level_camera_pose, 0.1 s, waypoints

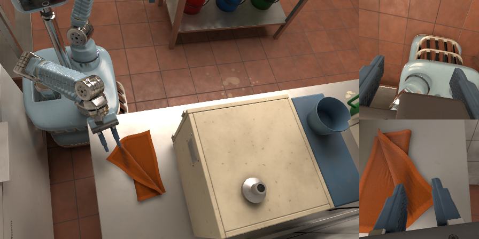R -75 1000 288, 36 62 -70, -89 0 -45, 35. L 34 1037 1083, 0 100 0, 23 0 -97, 94. Camera 1971, 16 91 37, 99 -17 0
R481750322536562430411500455035 L508759521500600500523500403094

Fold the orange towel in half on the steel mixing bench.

R469752332539564434414500449035 L509759521500600500523500403094
